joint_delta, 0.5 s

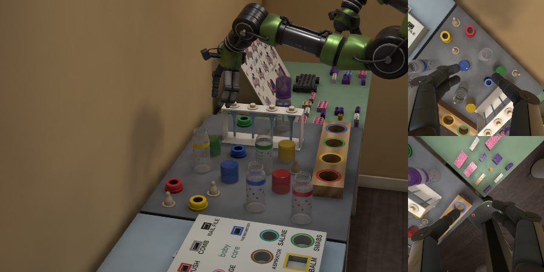R joints 5 10 106 36 -95 125, 542 -200 233, 0 0 -100, -50 -87 -1, 57, tips 0 -38 145, 12 36 146, -12 36 146. L joints 4 32 71 20 -65 126, 748 253 234, 19 21 -96, 74 -67 0, 57, tips 0 38 146, 12 -36 146, -12 -36 146. Torso joints 765. Base. Camera 68 1501 831, 45 -77 -45, -87 -49 -5

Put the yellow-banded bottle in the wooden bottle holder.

R499498504499500501501t500500500i500501500m500501500 L501498504501498500501t500500499i500500500m500500500 B576404578
